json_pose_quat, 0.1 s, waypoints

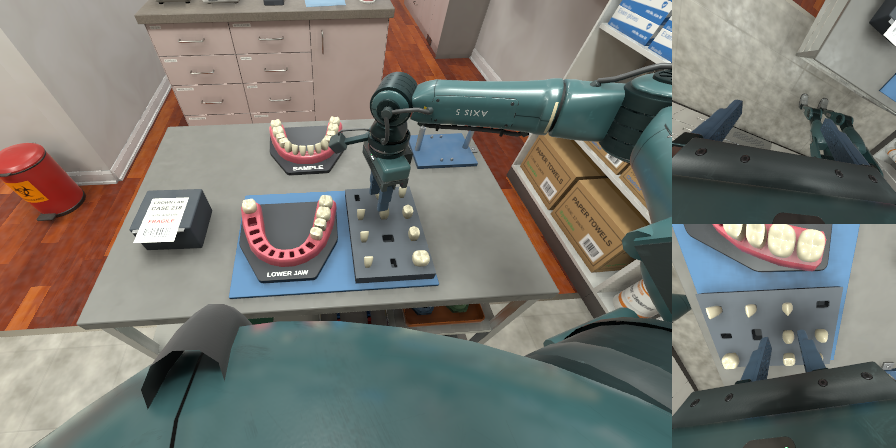R 469 -250 961, 0 0 -100, 100 -9 0, 37. L 366 443 1153, 0 0 -100, 0 -100 0, 110. Base. Head -20 52. Camera 100 -25 1409, 58 -21 -79, -34 -94 0
{"right": {"position": [0.469, -0.250, 0.961], "rotation": [0.003, -0.739, -0.674, 0.000], "gripper": 0.037}, "left": {"position": [0.366, 0.443, 1.153], "rotation": [0.000, 1.000, 0.001, 0.001], "gripper": 0.110}, "base": [0.000, 0.000, 0.000], "head": [-0.344, 0.903]}

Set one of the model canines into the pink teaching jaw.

{"right": {"position": [0.471, -0.268, 0.942], "rotation": [0.003, -0.796, -0.605, 0.000]}, "base": [0.000, -0.001, -0.001], "head": [-0.332, 0.901]}
